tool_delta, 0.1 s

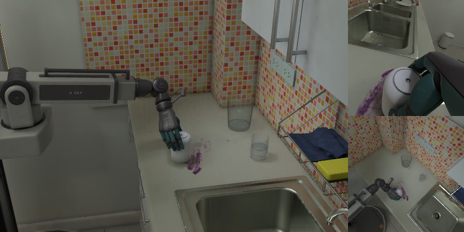R 22 868 1459, 41 91 -3, -6 -1 -100, 76, tips 15 4 123, 21 97 121, 4 92 123, -12 91 119, -28 91 104. Camera 956, 0 46 89, 100 1 0

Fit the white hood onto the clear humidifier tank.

R508499486500500500486t502539492i499481503m500487499r500501500l500500500
